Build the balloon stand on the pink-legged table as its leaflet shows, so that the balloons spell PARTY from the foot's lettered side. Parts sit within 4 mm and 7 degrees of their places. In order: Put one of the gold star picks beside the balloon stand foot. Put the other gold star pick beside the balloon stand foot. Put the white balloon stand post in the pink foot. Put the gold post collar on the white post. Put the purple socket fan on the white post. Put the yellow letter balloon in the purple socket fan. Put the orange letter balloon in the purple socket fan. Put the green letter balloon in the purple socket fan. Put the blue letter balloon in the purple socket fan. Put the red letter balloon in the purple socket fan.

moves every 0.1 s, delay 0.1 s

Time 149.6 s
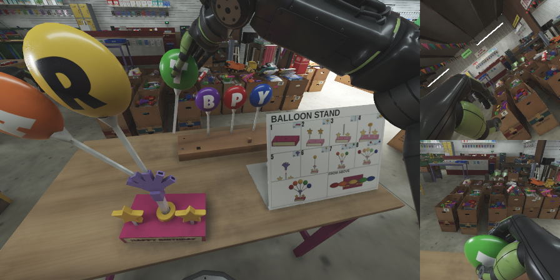C539 R480520353437576516505483599040t515517625i520572626m504571626r487571622l472567609e577516296 L366546363491577564511564424022t516472625i524435626m506434625r490460566l479461560e369550242

R522482453499502506500t500511498e529490480
R523482452499502506500e528492479
R523484453499502506500e527494479
R524485452499502506500t499511499e526494478
R524487452499502506500e525496477
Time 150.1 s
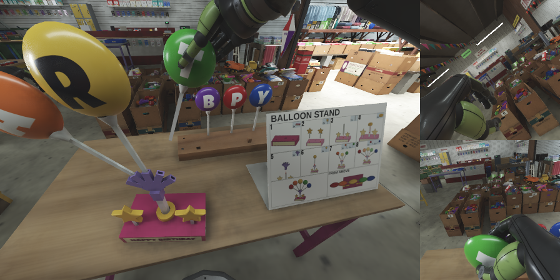C539 R491510328429568518511485598040t515517624i520572626m504571626r487571622l472567609e594512286 L366546363491577564511564424022t516472625i524435626m506434625r490460566l479461560e369550242

R524489452499502506500e524497476
R523491456500502505500
R520493462500502505500
R515496471499501504500
R510498480
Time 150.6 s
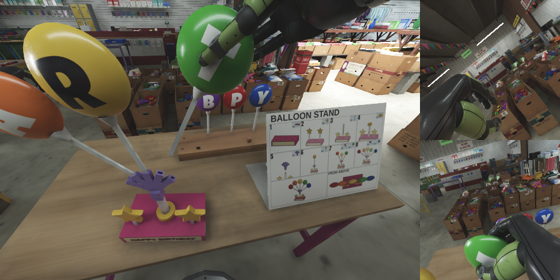C539 R504505302422559522518487598040t515517625i520571626m504571626r487571622l472567609e608511272 L365546363491577564511564424022t516472625i524435626m506434625r490460566l479461560e369550243

R506500489499500501500
hold
hold
hold
R501499500
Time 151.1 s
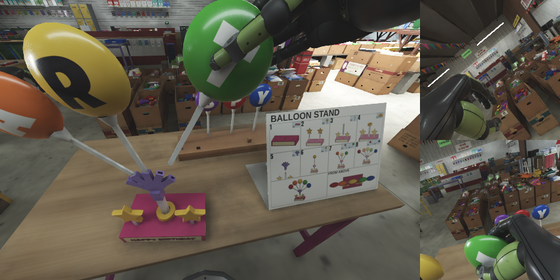C539 R506505298422558521518488598040t515517625i520571626m504571626r487571622l472567609e609511271 L365546363491577564511564424022t516472625i524435626m506434625r490460566l479461560e369550243

hold
R502499501
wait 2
R500499500
R498499500501499499500
R495499499501497498500
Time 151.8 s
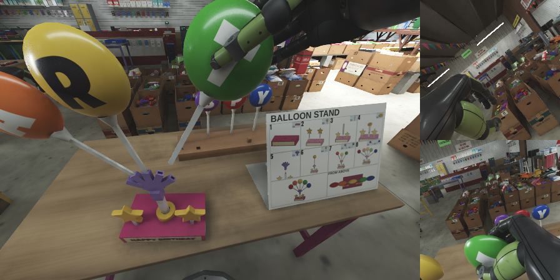C539 R506505298422558521518488598040t515517625i520571626m504571626r487571622l472567609e609511271 L365546363491577564511564424022t516472625i524435626m506434625r490460566l479461560e369550243

R489499498502495497500
R485500497503493496500
R486502498503494497500
R491503499502496498500
R496504499
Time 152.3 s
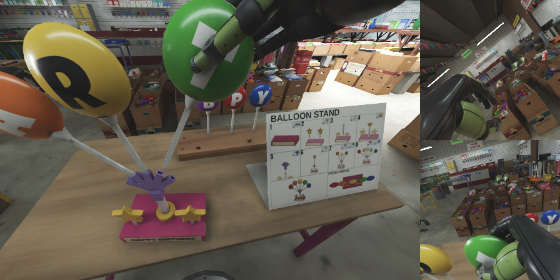C539 R500505297423562517508483598040t515517625i520571626m504571626r487571622l472567609e605509274 L365546363491577564511564424022t516472625i524435626m506434625r490460566l479461560e369550242

R499504499
hold
hold
hold
R501500500
R500502499
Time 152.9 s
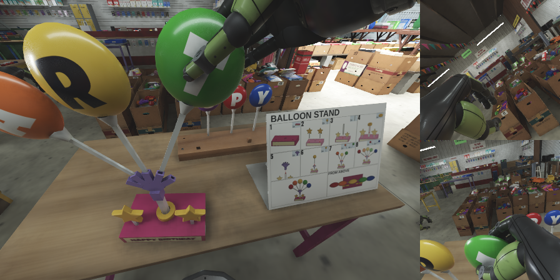C539 R498507297424563516506483598040t515517625i520571626m504571626r487571622l472567609e604509275 L365546363491577564511564424022t516472625i524435626m506434625r490460566l479461560e369550243

R499503499
R499504501
R499503501
R500502501
R500502500
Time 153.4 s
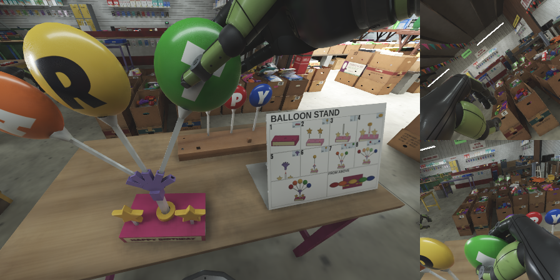C539 R497509297424563516506483598040t515517625i520571626m504571626r487571622l472567609e604510275 L365546363491577564511564424022t516472625i524435626m506434625r490460566l479461560e369550243

hold
R500502500
R500503500e499498498
R499503500
R499503500i501495499r500497499
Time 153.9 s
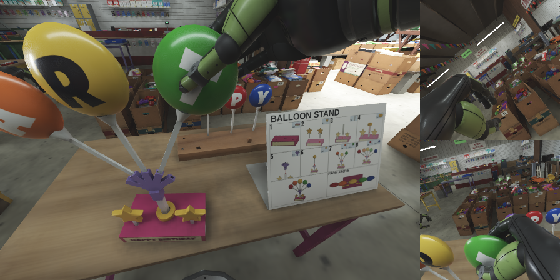C539 R496510297424563516506483598040t515517625i520571626m504571626r487571622l472567609e604509275 L365546363491577564511564424022t516472625i524435626m506434625r490460566l479461560e369550242

R499504500
R499504500499500500500
R499503500
R499503500
R499504500
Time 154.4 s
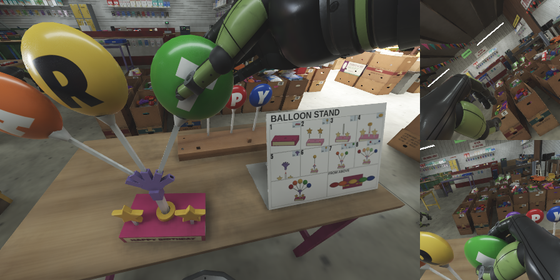C539 R495512297424563516506483598040t515516625i521571626m504571626r487571622l472567609e603509276 L365546363491577564511564424022t516472625i524435626m506434625r490460566l479461560e369550243

R499504500
R500503500
R500503500
R499504500
R499504500
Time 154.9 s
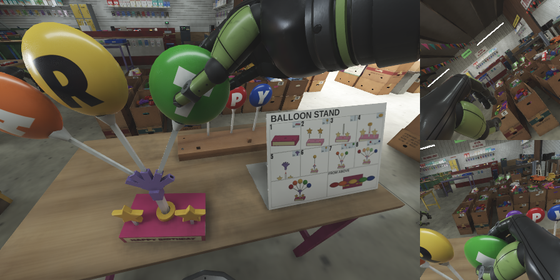C539 R494515297424563516506483598040t515516625i521571626m504571626r487571622l472567609e602509277 L365546363491577564511564424022t516472625i524435626m506434625r490460566l479461560e369550243

R500503500
R501499500
hold
hold
hold
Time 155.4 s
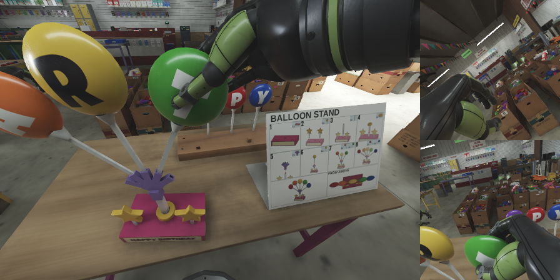C539 R494515297424563515506483598040t516516625i522571626m504571626r487571622l472567609e602509277 L365546363491577564511564424022t516472625i524435626m506434625r490460566l479461560e369550243

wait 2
R502500501t500506499i500497499m500498499r500499500
Rt500501500i500499500m500499500r500499500
Rt500498500i500502500m500502500r500502500l500502500
Rt500497500i500504500m500504500r500504500l500504500
Rt500493500i500510500m500510500r500511500l500512500
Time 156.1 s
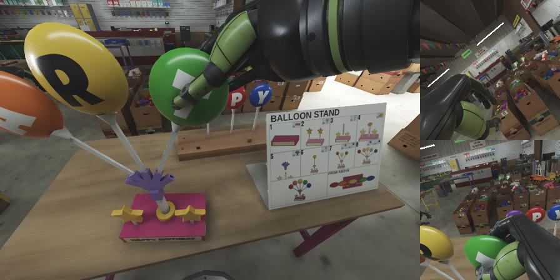C539 R494515297424563516506483598042t516515625i522572626m504572626r487572622l472568609e602510277 L365546363491577564511564424022t516472625i524435626m506434625r490460566l479461560e369550243

Ri500510500m500510500r500511500l501514500
Rt499497500
Rt499501500i499502500l500507500
R503497499
R508493499
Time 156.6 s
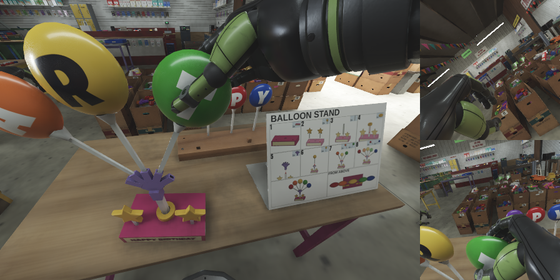C539 R494515297424563515506483598057t515510625i521582626m504583626r487583622l472584610e603510277 L365546363491577564511564424022t516472625i524435626m506434625r490460566l479461560e369550243

R515488499t500497500i500504500m500504500r501504500l500504500
R523482499
R529479503500500498500
R534480514500500494500r500501500
R535486526500499490500
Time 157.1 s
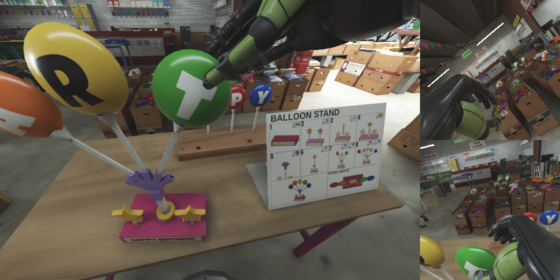C539 R507506299426566516506483598063t515508625i521586626m504586626r488587622l472589609e610513272 L365546363491577564511564424022t516472625i524435626m506434625r490460566l479461560e369550243

R530495537500498486500l500501500
R525502543501499482500
R521508546501499481500e492500510
R520510546501498481500e491499510
R519513546501498482500
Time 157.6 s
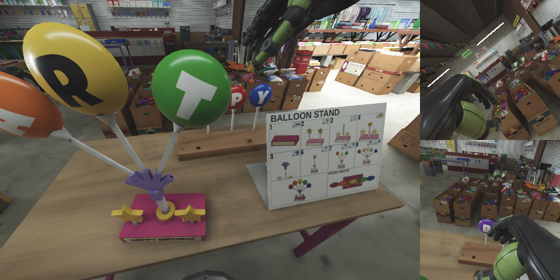C539 R520507320447583515498482598064t515507625i521586626m504586626r488587622l472588609e609516275 L365546363491577564511564424022t516472625i524435626m506434625r490460566l479461560e369550242

R518515547501499482500
R516516547501499482500
R515517547501499482500
R514519546501499482500e481498514
R513520545502499482500
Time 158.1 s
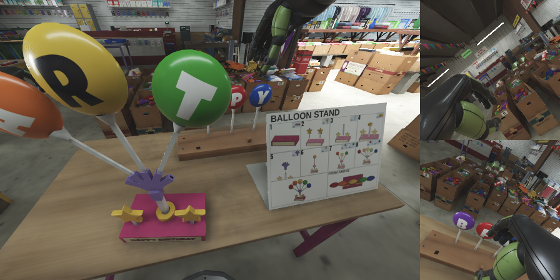C539 R529516346478596514489483598064t515507625i521586626m504586626r488587622l472588609e601516284 L365546363491577564511564424022t516472625i524435626m506434625r490460566l479461560e369550242

R513520545502499482500
R512521545501499482500
R511522545501498483500
R510524545502498482500
R510525545502499482500e471505516
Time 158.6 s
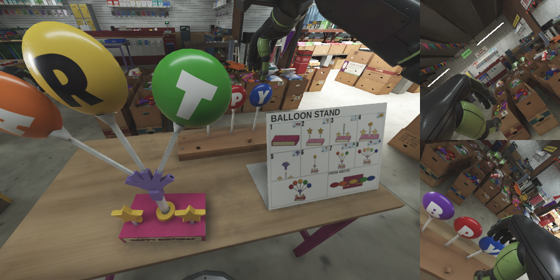C539 R537528371510598515481487597064t515507625i521586626m504586626r488587622l472588609e589517292 L365546363491577564511564424022t516472625i524435626m506434625r490460566l479461560e369550242

R509525543502499482500e468506516
R509526543502498482500e465511517
R507526540502498482500e462514516
R506522533502498484500
R505517524502499488500
